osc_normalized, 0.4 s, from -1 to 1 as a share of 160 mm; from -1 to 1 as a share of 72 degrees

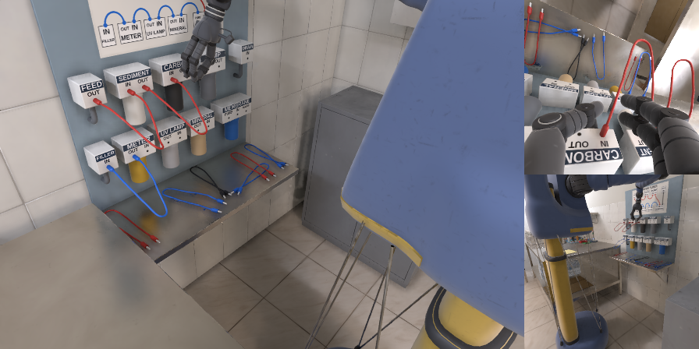R 824 55 1250, 12 34 -93, -35 89 28, 24, tips 0 -24 176, 15 23 178, -15 23 178. Base. Camera -124 678 1644, 58 -58 -57, -69 -73 4

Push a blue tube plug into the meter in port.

[-0.465, -0.139, -0.116, -0.087, -0.064, 0.448, 0.68, 0.000, 0.000, 0.000, 0.000, 0.000, 0.000, 0.000, 0.000, 0.000, 0.000, 0.000, 0.000]
